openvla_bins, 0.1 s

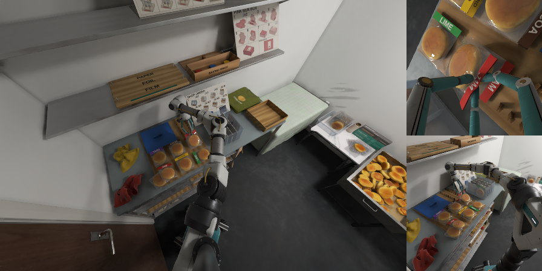R -105 -14 1147, 23 82 52, -48 -37 79, 9, tips 0 -8 199, 10 8 199, -10 7 199. Base. Head -68 56. Camera 1053, 0 -55 -84

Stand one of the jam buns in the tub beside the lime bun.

131 129 118 133 118 135 0 128 128 128 128 128 128 128 128 128 128 128 128 128 128
